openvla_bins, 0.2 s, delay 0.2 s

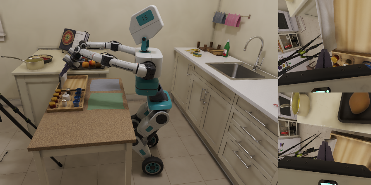R -684 -253 1799, -67 71 22, 72 55 41, 2. L -644 -149 1589, -67 71 23, 72 55 41, 2. Base. Camera 744, 4 -90 -44

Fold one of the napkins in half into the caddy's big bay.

129 130 129 128 128 128 0 129 131 130 128 128 128 0 128 128 128
